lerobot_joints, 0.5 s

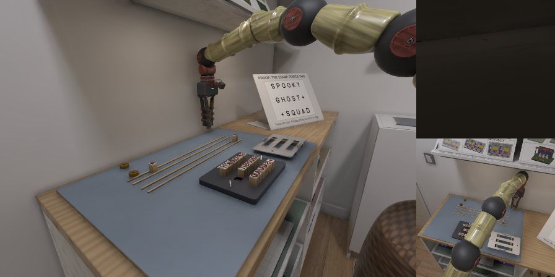R joints -7 49 10 43 0 78 -12, 828 93 60, 0 -1 -100, 32 -95 0, 17. Torso joints 91. Camera 68 533 261, 83 -47 -31, -50 -86 -3
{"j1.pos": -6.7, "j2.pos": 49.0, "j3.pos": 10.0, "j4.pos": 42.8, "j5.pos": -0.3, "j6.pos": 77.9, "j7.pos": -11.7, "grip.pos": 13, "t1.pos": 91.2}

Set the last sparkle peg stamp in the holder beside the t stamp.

{"j1.pos": -10.7, "j2.pos": 29.7, "j3.pos": 18.3, "j4.pos": 62.3, "j5.pos": -0.3, "j6.pos": 69.5, "j7.pos": 11.2, "grip.pos": 9, "t1.pos": 91.3}
